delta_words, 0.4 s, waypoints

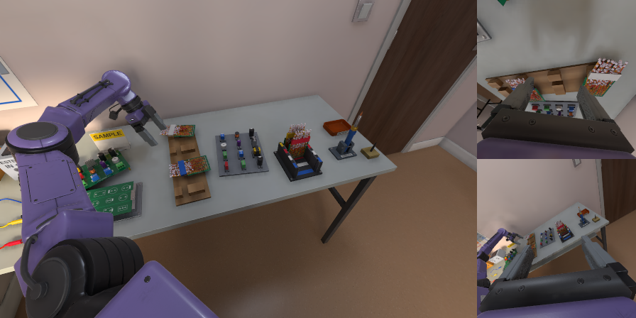R 360 164 75, -18 35 92, 95 30 7, 94. L -309 511 623, 39 92 -4, 11 0 99, 85. Base. Head 35 46. Camera 609, 0 72 69, 100 0 0

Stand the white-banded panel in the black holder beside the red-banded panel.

R right 0 L right 0 B552501526 E499500
